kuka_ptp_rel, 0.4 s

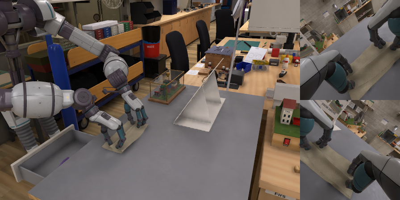R joints 70 42 -89 95 33 -53 63, 728 -137 871, 3 0 -100, 99 16 3, 21, tips 21 38 152, 30 80 154, 6 80 154. L joints 55 31 -66 93 27 -63 49, 734 54 871, 3 0 -100, -98 19 -3, 27, tips 21 -35 153, 30 -83 155, 6 -82 155. Torso joints 567. Base. Camera 1278 -839 1506, -41 80 -44, 90 44 -3

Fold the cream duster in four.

R: PTP_REL {A1 -0.21, A2 0.28, A3 0.05, A4 0.56, A5 -0.30, A6 -0.21, A7 0.26}
R: GRIP(41.0)
R: SET_thumb({thumb_x 0.8, thumb_y -8.6, thumb_z -0.1})
R: SET_index({index_x 0.0, index_y 4.9, index_z -0.2})
R: SET_middle({middle_x 0.0, middle_y 5.4, middle_z -0.6})
L: PTP_REL {A1 -0.30, A2 0.31, A3 0.03, A4 0.60, A5 -0.19, A6 -0.15, A7 0.22}
L: GRIP(43.1)
L: SET_thumb({thumb_x 0.0, thumb_y 5.7, thumb_z -0.6})
L: SET_index({index_x 0.0, index_y -4.4, index_z -0.5})
L: SET_middle({middle_x 0.0, middle_y -5.3, middle_z 0.0})
